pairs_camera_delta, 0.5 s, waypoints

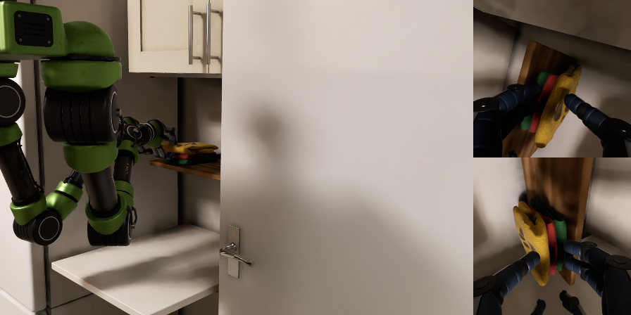R -227 -34 1626, 36 38 85, -32 91 -27, 29, tips 0 -23 145, 12 22 147, -12 22 147. L -313 -50 1701, 51 39 76, 15 -92 36, 28, tips 0 23 145, 12 -22 147, -12 -22 147. Camera 1492, 2 -99 -17

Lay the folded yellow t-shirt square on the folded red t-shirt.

R: position x=-3 y=-11 z=-11 rotation rx=-0.6 ry=+0.5 rz=-0.1 grip=+27 thumb thumb_x=+0 thumb_y=-16 thumb_z=+0 index index_x=+0 index_y=+16 index_z=+0 middle middle_x=+0 middle_y=+16 middle_z=+0 | L: position x=-6 y=-11 z=-9 rotation rx=-0.8 ry=-0.6 rz=+0.2 grip=+28 thumb thumb_x=+0 thumb_y=+16 thumb_z=+0 index index_x=+0 index_y=-16 index_z=+0 middle middle_x=+0 middle_y=-16 middle_z=+0
